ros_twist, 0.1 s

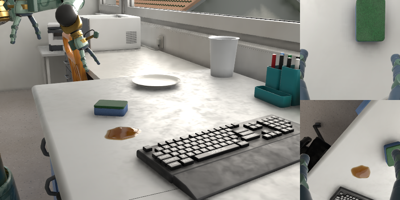R 357 -17 1015, 0 0 -100, 0 100 0, 83, tips 0 -50 96, 0 49 97. L 429 184 909, 42 11 -90, 18 -98 -3, 83, tips 0 50 96, 0 -49 97. Camera 1013 -728 1126, -37 88 -30, 92 39 0

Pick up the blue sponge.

right_twist: {linear: {x: 0.000, y: 0.000, z: 0.000}, angular: {x: 0.00, y: 0.00, z: 0.00}}
right_gripper: {position: 0.083}
right_thumb: {thumb_x: 0.000, thumb_y: 0.000, thumb_z: 0.000}
right_index: {index_x: 0.000, index_y: 0.000, index_z: 0.000}
left_twist: {linear: {x: 0.074, y: -0.076, z: -0.092}, angular: {x: 0.03, y: -0.30, z: 0.12}}
left_gripper: {position: 0.083}
left_thumb: {thumb_x: 0.000, thumb_y: 0.000, thumb_z: 0.000}
left_index: {index_x: 0.000, index_y: 0.000, index_z: 0.000}
